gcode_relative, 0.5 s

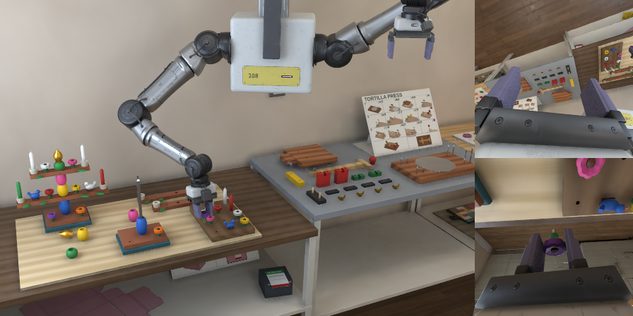R 355 -215 129, 13 10 -99, -60 80 0, 33. L 405 414 719, 0 0 -100, 0 -100 0, 94. Base. Camera 1999 90 1037, -92 -10 -39, -11 99 0

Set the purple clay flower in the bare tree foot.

T1 G91 G1 X90.0 Y-84.9 Z15.3 A-1.7 B2.0 C22.0 S28.7
